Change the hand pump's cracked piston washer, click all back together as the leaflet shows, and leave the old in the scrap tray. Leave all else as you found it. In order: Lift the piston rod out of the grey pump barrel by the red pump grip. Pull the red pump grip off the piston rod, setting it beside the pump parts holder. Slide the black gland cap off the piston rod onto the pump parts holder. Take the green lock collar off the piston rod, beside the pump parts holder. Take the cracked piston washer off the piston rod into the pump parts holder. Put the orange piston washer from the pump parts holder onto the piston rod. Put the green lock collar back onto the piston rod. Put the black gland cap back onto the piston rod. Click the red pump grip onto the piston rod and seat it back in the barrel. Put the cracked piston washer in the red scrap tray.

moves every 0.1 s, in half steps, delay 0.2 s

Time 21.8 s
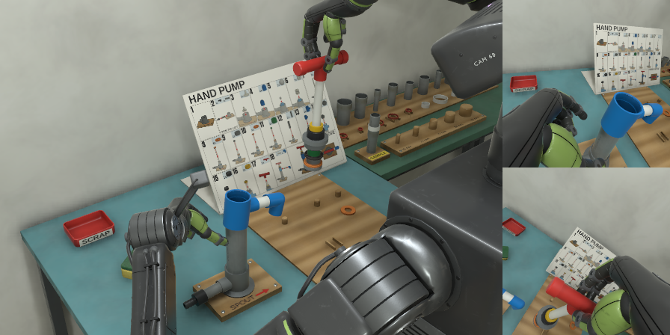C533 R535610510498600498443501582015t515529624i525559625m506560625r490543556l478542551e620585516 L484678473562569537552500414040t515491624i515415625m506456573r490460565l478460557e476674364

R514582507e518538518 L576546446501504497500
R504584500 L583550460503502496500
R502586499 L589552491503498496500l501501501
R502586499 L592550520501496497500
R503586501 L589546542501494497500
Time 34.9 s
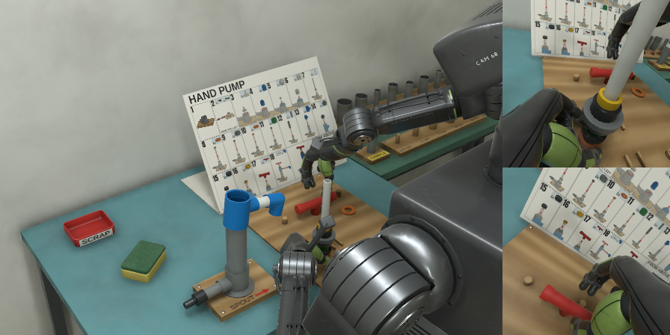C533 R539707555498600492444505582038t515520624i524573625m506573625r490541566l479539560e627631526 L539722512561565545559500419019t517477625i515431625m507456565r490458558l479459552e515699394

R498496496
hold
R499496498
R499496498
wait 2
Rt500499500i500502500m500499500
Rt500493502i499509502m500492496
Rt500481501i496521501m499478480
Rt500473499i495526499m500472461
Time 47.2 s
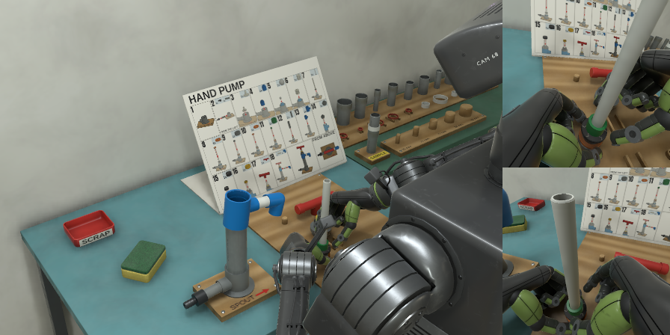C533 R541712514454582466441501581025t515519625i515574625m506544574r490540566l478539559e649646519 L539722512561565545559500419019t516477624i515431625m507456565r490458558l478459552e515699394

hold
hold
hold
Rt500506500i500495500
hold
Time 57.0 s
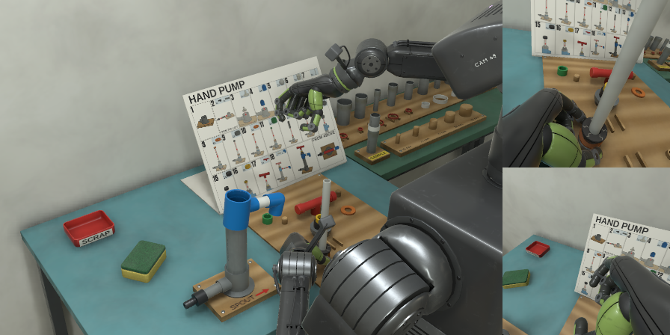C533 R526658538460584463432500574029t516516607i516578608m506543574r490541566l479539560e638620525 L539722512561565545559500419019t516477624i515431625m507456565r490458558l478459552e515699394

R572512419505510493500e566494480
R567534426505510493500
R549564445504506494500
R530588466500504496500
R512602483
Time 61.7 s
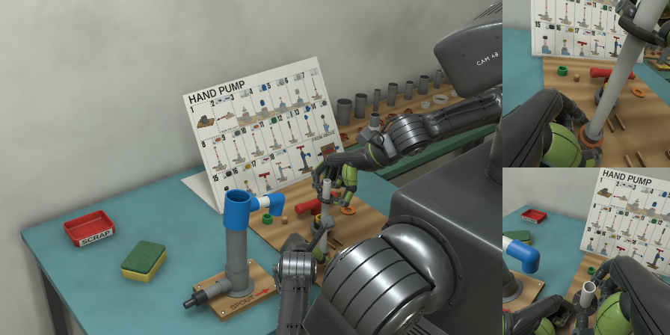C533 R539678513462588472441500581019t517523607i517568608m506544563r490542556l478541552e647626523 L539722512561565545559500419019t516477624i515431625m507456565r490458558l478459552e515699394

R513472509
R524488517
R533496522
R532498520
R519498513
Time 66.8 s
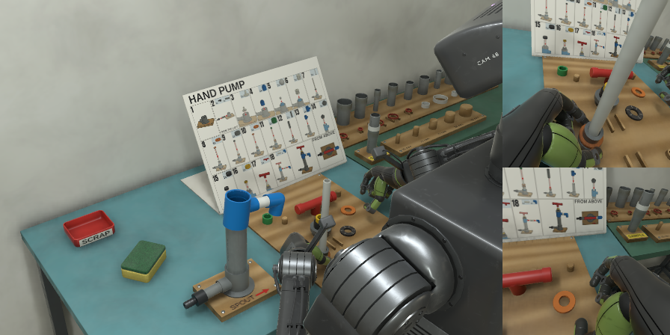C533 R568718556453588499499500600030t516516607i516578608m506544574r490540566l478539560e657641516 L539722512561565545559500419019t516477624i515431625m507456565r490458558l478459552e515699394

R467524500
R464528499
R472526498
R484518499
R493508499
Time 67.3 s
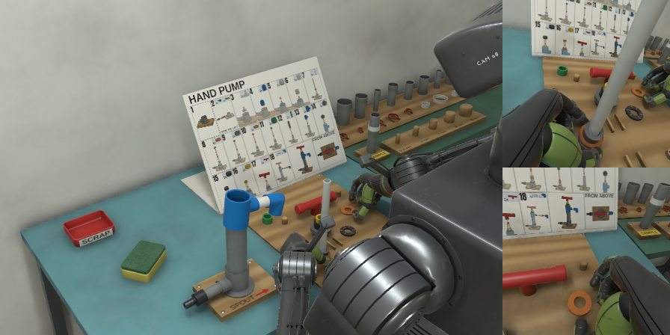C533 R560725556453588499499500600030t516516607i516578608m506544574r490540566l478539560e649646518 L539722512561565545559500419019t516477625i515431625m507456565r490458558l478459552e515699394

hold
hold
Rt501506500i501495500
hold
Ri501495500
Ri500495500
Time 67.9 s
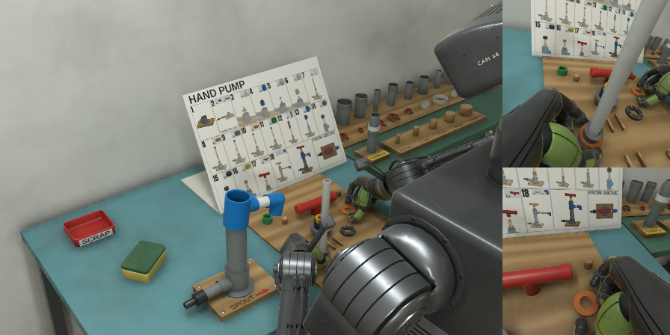C533 R559726556453588499499500600026t516519607i516576608m506544574r490540566l478539560e648647519 L539722512561565545559500419019t516477624i515431625m507456565r490458558l478459552e515699394

Ri500495500
Rt499499500i500495500
Rt499496500i501495500
Rt499500499i500499499
Rt500504499i501498499m500500498r500500498l501500498
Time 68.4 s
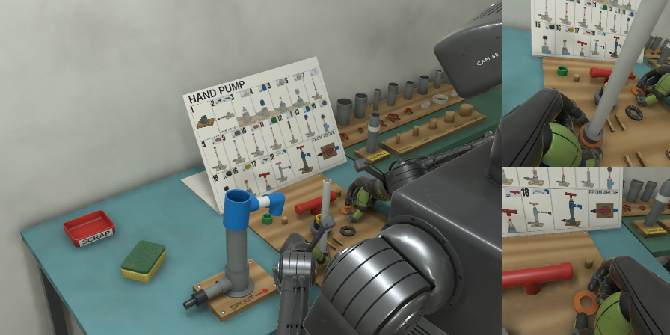C533 R559726556453588499499500600020t517522607i517569608m506544574r490540566l478539560e648647519 L539722512561565545559500419019t516477624i515431625m507456565r490458558l478459552e515699394

Ri500499499m500500497r500500497
R499492498t500505499i500497499m500500497l501500497
R499480498t500505499i501495499m500500497r500500497
R497464493500496500500i501494498m500500497r500500497l500500497
R494452483500490500500t500503499i501496499m500500497e511472504
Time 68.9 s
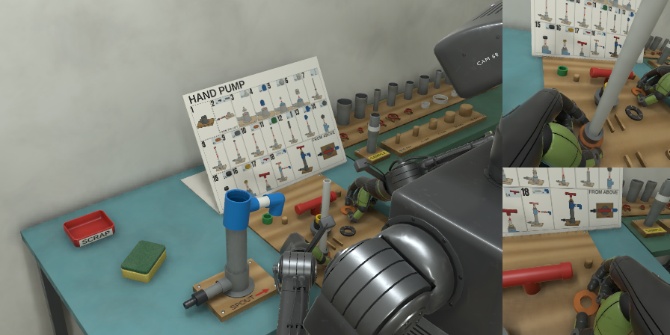C533 R559725556453588499499500600019t517523606i517569608m506544571r490540563l479539557e649647519 L539722512561565545559500419019t516477624i515431625m507456565r490458558l478459552e515699394

R492438475500482500500i500496499m500500497r500501497l500501498e517462503
R488422466500474500500e527454500
R486410458500468500500l500501499
R486406456500466500500
R485404454500466500500i501495498m500500499r499501499l500501499
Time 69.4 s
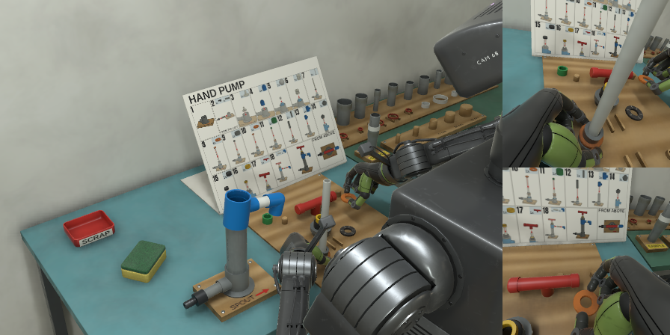C533 R557709550454588492483500599019t517523607i517569608m506544567r490541559l479540554e655636519 L539722512561565545559500419019t516477624i515431625m507456565r490458558l478459552e515699394

R482406453500466500500t500504499i501494498m500500498
R482408449500468500500r500501498l500501498
R481412442498470501500t500505498i501493497m500501498r500501498
R477422433497472499500i501494498m500501498
R475436425499478498500i501493497e488476508
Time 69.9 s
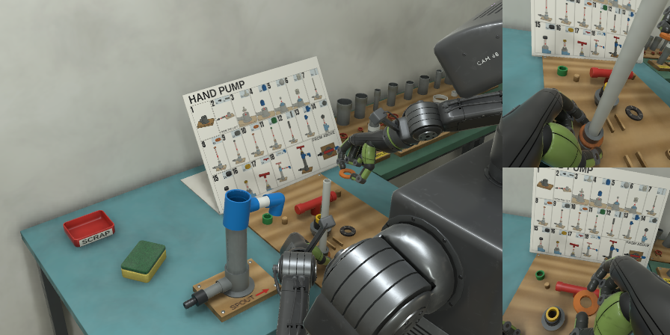C533 R553684537458588479454500589019t517523607i517569608m506544565r490542558l478541552e660627517 L539722512561565545559500419019t516477624i515431625m507456565r490458558l478459552e515699394

R476456427500484500500t500506498e484482508
R479476437r500501499e481488507
R486490458500496500500m500500499e486498507
R493496481t500504498i501495498
Rt500502499i501496499m500500501r500499501
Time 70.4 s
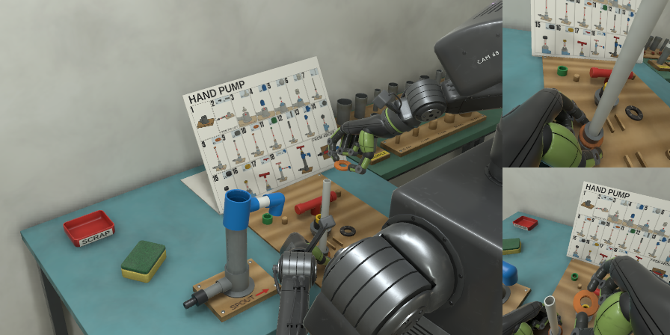C533 R547672519462588472441500581019t517523607i517569608m506545563r490543556l478541552e656623519 L539722512561565545559500419019t516477624i515431625m507456565r490458558l478459552e515699394

Rm500499502r500499502l501500501
R501498497m500499503l501499502
R494500492r500499502
R482502480
R474504473497500499500
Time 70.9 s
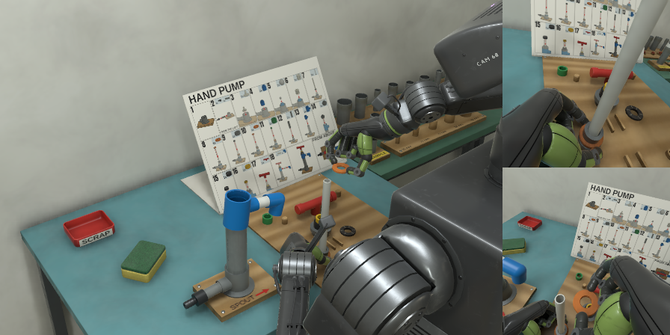C533 R546671518462588472441500581019t518523607i517569608m506544565r490542558l479541553e655623519 L539722512561565545559500419019t516477624i515431625m507456565r490458558l478459552e515699394

R470504470
R475504475
R482504482
R491504491
R495506498
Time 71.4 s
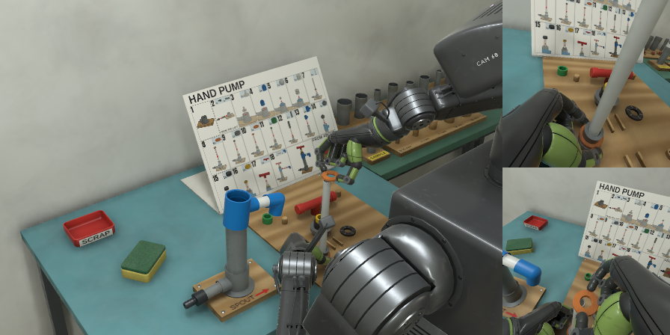C533 R540673512463588471441502580019t518523607i517569608m506544566r490542559l479540553e647625523 L539722512561565545559500419019t516477625i515431625m507456565r490458558l478459552e515699394

R496506502
R498506501
R498506501
R498506501
R499508498
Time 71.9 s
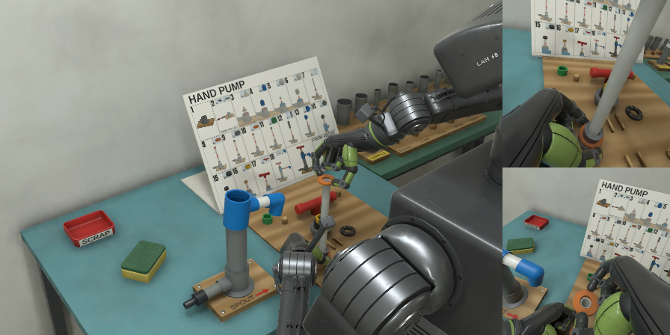C533 R538675513463588471441502580019t518523607i517569608m506544566r490542559l479540553e646626523 L539722512561565545559500419019t516477624i515431625m507456565r490458558l478459552e515699394

R502508495
R502506495
hold
hold
hold
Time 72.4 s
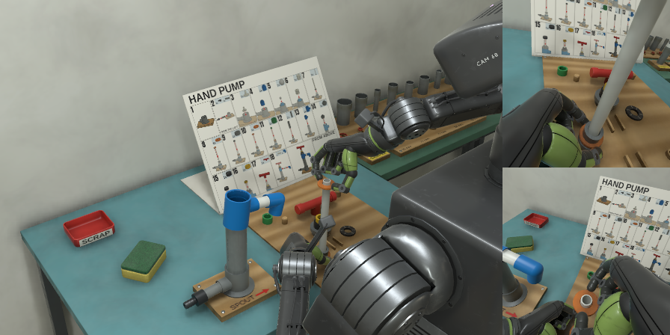C533 R539678512463588471441502580019t518523607i517569608m506544566r490542559l479540553e646627523 L539722512561565545559500419019t516477624i515431625m507456565r490458558l478459552e515699394

R501514497
R501534497
R500558496e494522501
R500574496e487530500
R500584496e488538499
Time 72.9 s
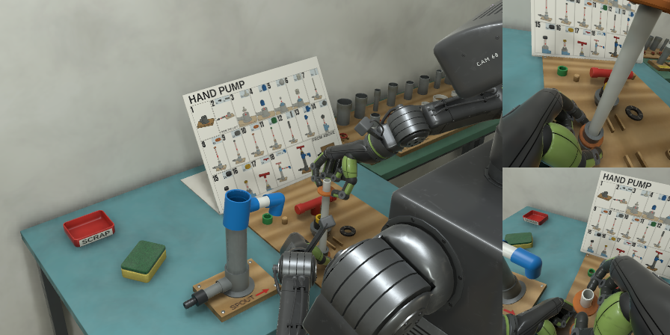C533 R539687512463588471441502580019t518523607i517569608m506544566r490542559l479540553e646630523 L539722512561565545559500419019t516477624i515431625m507456565r490458558l478459552e515699394

R501590497
R501590497t500503499i500496498m500500501
R501584497
R501568497i500495498
R501550497i501496499 Lt498493499i501507498
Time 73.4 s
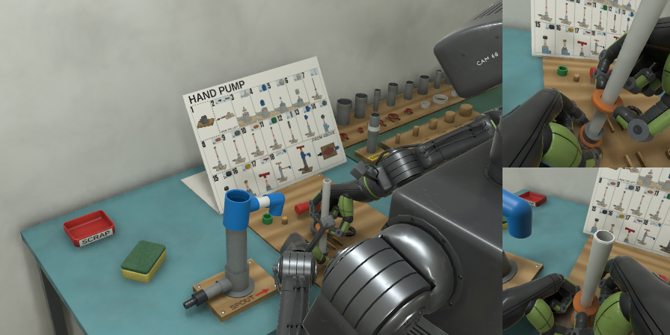C533 R539710512463588470441502580019t518523607i517569608m506544566r490542559l479540553e643642522 L539722512561565545559500419019t516477624i515431625m507456565r490458558l478459552e515699394

R501534497
R501522497
R499510498
hold
hold
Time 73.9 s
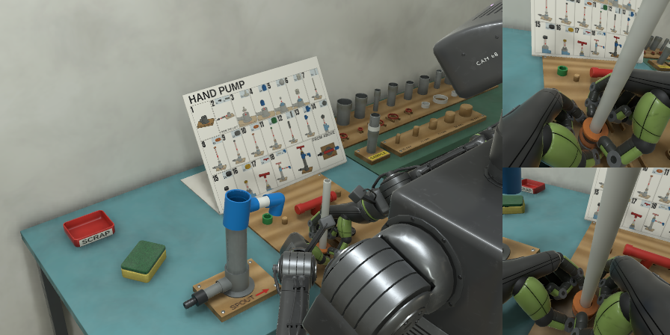C533 R539719512463588471441502581019t518523607i517569608m506544567r490542559l479540553e641648521 L539722512562565545559500419019t517477625i515431625m507456565r490458558l478459552e515699394

R501498497t500502499i500497499
R501496497t500501500i500499500
Rt500499500i500501500
R499494498t500496500i500503500
R502492499t499494500i500505500
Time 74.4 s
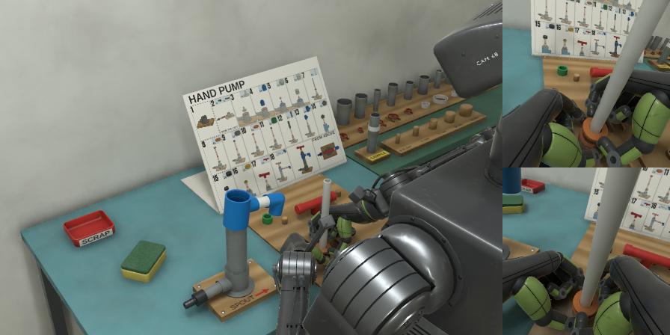C533 R539719512463588471441502581019t518523607i517569608m506544567r490542559l479540553e642647521 L539722512562565545559500419019t517477625i515431625m507456565r490458558l478459552e515699394

R505486502t498494500i499508500m500500503r500500502l500500502
R513472509m500500505r500500503e513472505
R523456516m500500506r500500504
R526454517l500500502
R522462514m500500503
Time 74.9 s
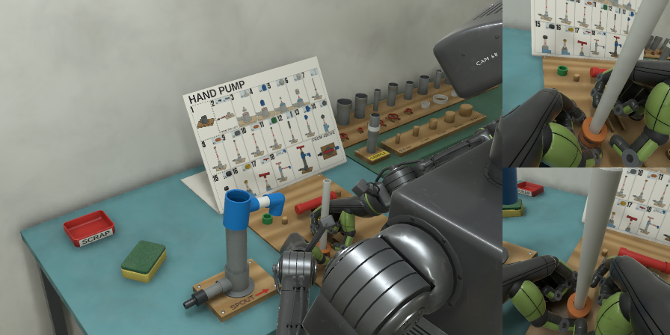C533 R542713514463588471441501581030t516516607i516578608m506544571r490541562l479540555e645642521 L539722512562565545559500419019t516477625i515431625m507456565r490458558l478459552e515699394

R512478507r500500502l500500502
R503492501l500500502
hold
Rr500499501
Rl500499501
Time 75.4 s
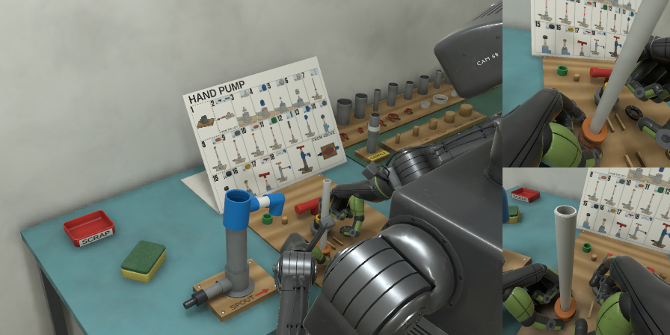C533 R545708516463588471441502581030t516516607i516578608m506544574r490541565l478540558e649638521 L539722512562565545559500419019t516477625i515431625m507456565r490458558l478459552e515699394

Rt501499503i499503505
Rt502492512i498511514
Rt501482516i498521516l501500501
Rt497477512i500523509r500500501
Rt499482505i501514502
Rt499489500i501505499
hold
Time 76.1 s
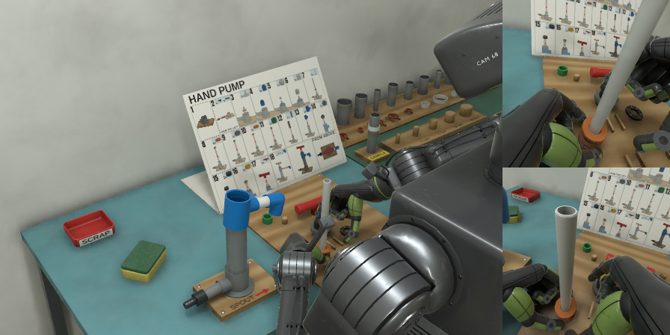C533 R545708516463588471441502581064t516495624i514603624m506544574r490540566l479539560e649638521 L539722512562565545559500419019t516477625i515431625m507456565r490458558l478459552e515699394

hold
R490500511500498500500t499506501i500496501
R477502526498496501500t499512501i500489500
R463504544497494504500t500515501
R454506557498492505500t500512500i500493499
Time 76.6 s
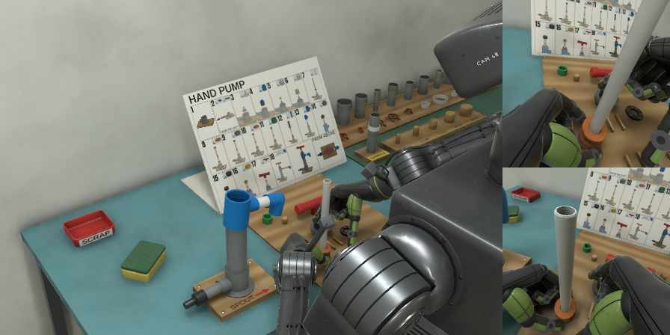C533 R543708518463588470440502580065t515491624i515598626m506544574r490540566l479539560e647638521 L539722512561565545559500419019t516477625i515431625m507456565r490458558l478459552e515699394

R448508567496490506500t500512500i500491499e438474519
R446506568495492504500t500513500i500488500
R455502555497494504500t500512500i500488500
R471502536499496503500t500511500i500489500
R476502525499496503500t500501500i500497500r500500499l500500499e429450505
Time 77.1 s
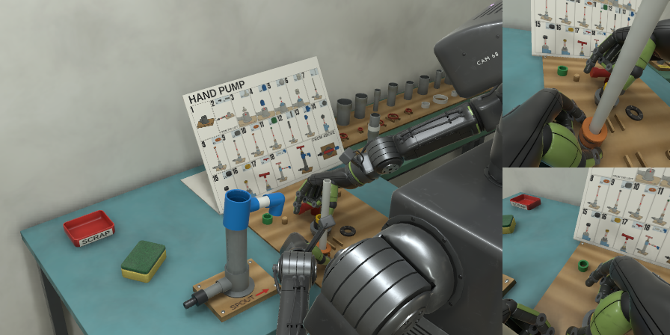C533 R531711535462585464434502575035t515512625i515581625m506544574r490540566l479539560e630631526 L539722512562565545559500419019t516477625i515431625m507456565r490458558l478459552e515699394

R479500530500498504500t500505499i500493499m500500498r500500498l500500498e411436498 Le501500502
R474496539502498504500t500502500i500498500m500500501r499500500l500499500e417454493
R467500547499496503500t500499500i500499500m500500501r500500501e424490490
R460506550497494504500t500504500i500496500m500499500r499500500l501500500e430518487
R465506543496494502500t500499500i500501500m500500501r500500501l500501500e444528489
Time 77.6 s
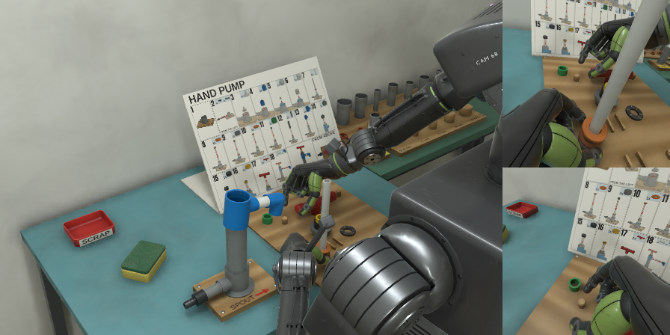C533 R523711545460583462430500572023t515520624i515572625m506544574r490540565l479539559e609620526 L539722512562565545559500419019t516477625i515431625m507456565r490458558l478459552e515699394

R476502529498496501500t500505499i500496499m500500499r500500499e464528490 Le500498500
R488500512t499500500i500501500m500501500r500500501
R498500501
Rt500499501m500500501l500499500
hold
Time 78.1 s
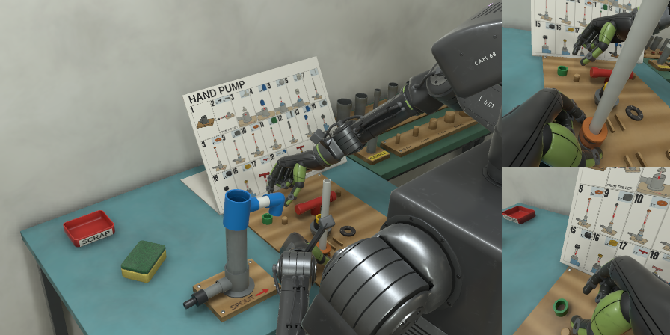C533 R517713553461582458427501569020t515522624i515571625m506544574r490540566l479540560e601625524 L539722512562565545559500419019t516477625i515431625m507456565r490458558l478459552e515699394

R497498495
R492506488
R486516480e495522498
R478526473e498534496
R476528469
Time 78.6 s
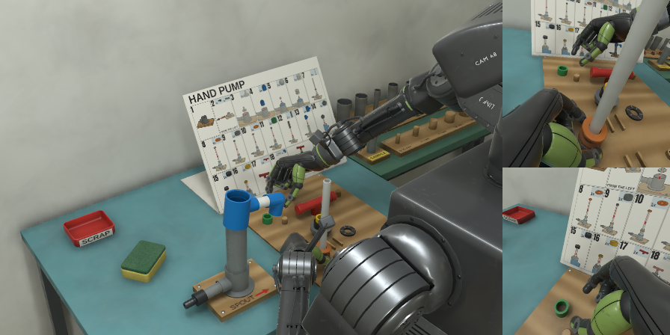C533 R516714552461582458428500569021t515521625i515572625m506543574r490540566l478539560e600627524 L539722512562565545559500419019t517477625i515431625m507456565r490458558l478459552e515699394

R481526474
R487518482
R494508492
hold
hold
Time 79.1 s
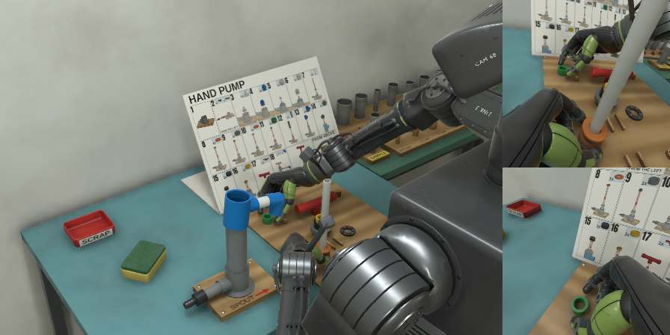C533 R511721546461582458428501569021t515521625i515572625m506543574r490540566l478539560e598633523 L539722512562565545559500419019t517477625i515431625m507456565r490458558l478459552e515699394

hold
Rt500507499i500496500
hold
Rt500506500i500496500
Rt500503500i500496500
Rt500503500i500496500
Rt500504500i500496500
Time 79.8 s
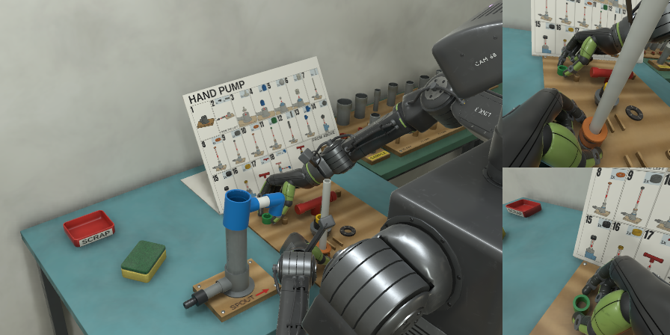C533 R511721546461582458428500569013t515528624i516568625m506543574r490540566l478539560e598633523 L539722512562565545559500419019t516477625i515431625m507456565r490458558l478459552e515699394

Rt500499500i499500500
R501498497t500505498i500494498m500500499r500500499
Rt501512496i502488496m500500497r500500497l501501497
Rt502517495i503484495
R501490497m500500497r500500497
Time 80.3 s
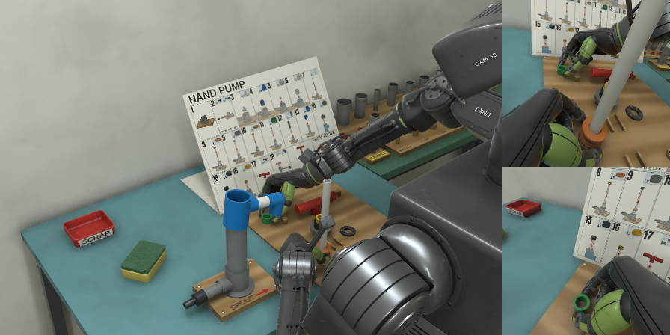C533 R511721547461582458428500569010t515529624i515565625m506543574r490540566l478539559e599633523 L539722512562565545559500419019t517477625i515431625m507456565r490458558l478459552e515699394

R501478497m500500497r500500497l501501498
R505464493m500500497l501501498
R517454485500502500500m500500497r500500497l500500498
R527438478500506500500m500500497r500500497l500500498
R537422471500508500500
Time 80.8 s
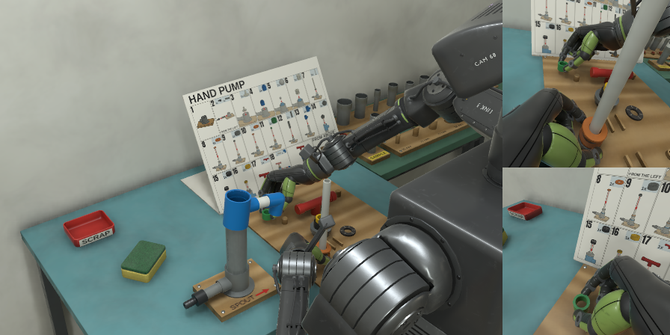C533 R512716546460582459428500569009t515530624i516565625m506544569r490540562l479540555e602627524 L539722512562565545559500419019t517477625i515431625m507456565r490458558l478459552e515699394

R544410466500508500500m500500497r500501497l500501498
R546408462498508501500
R546408462497508499500
R546406462499508498500m500501498r500501498l500501498
R548408461500508500500
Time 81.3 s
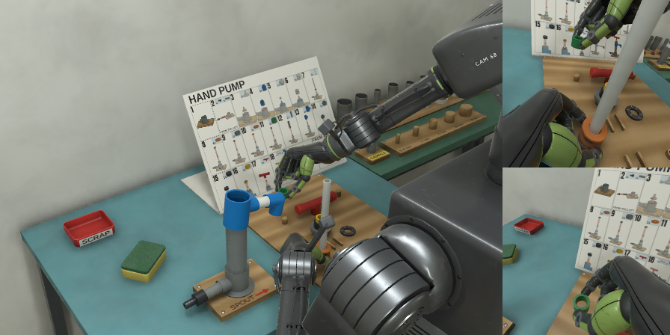C533 R522694538457582462434500575009t515530624i516565625m506544565r490541558l478541552e621607525 L539722512562565545559500419019t516477625i515431625m507456565r490458558l478459552e515699394

R554416456498508501500
R561426451497506499500m500501499r500502499
R567440446499504498500
R564458447499502498500
R552476455e576524483
